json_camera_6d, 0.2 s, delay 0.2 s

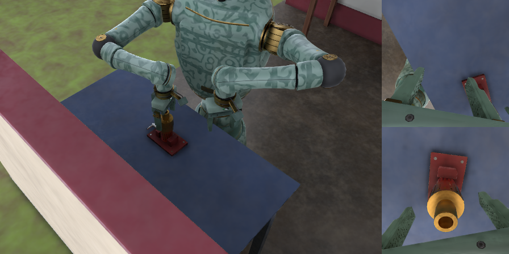R -94 -37 1314, -1 66 75, -40 69 -61, 102. L 102 -5 1191, -2 65 76, -98 15 -16, 66. Base. Camera 1099, 1 -66 -75
{"right": {"position": [-0.094, -0.037, 1.314], "rotation": [0.915, 0.307, -0.260, -0.403, 0.686, -0.606], "gripper": 0.102}, "left": {"position": [0.102, -0.005, 1.191], "rotation": [0.214, 0.742, -0.635, -0.977, 0.149, -0.155], "gripper": 0.066}, "base": [0.000, 0.000, 0.000]}

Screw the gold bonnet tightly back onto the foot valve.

{"right": {"position": [-0.110, -0.110, 1.259], "rotation": [0.916, 0.307, -0.259, -0.402, 0.686, -0.606], "gripper": 0.110}, "left": {"position": [0.102, -0.005, 1.191], "rotation": [0.214, 0.742, -0.635, -0.977, 0.149, -0.156], "gripper": 0.066}, "base": [0.000, 0.000, 0.000]}
